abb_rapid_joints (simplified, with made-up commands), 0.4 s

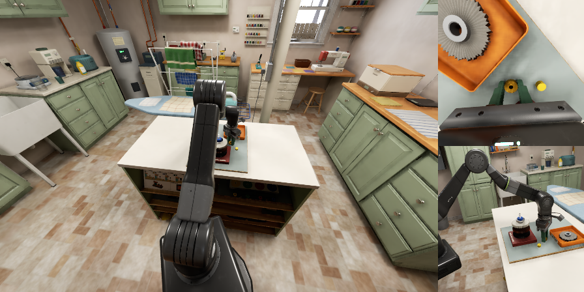R joints 29 59 60 0 61 -139, 584 -364 27, 0 1 -100, -94 -35 0, 27. Torso joints 481. Camera -89 -31 669, 70 -26 -67, -35 -94 0
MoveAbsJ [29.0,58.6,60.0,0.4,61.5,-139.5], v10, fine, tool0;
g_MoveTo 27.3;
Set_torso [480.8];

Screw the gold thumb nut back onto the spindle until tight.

MoveAbsJ [28.8,56.8,59.6,-0.1,63.6,-139.5], v60, fine, tool0;
g_MoveTo 0.0;
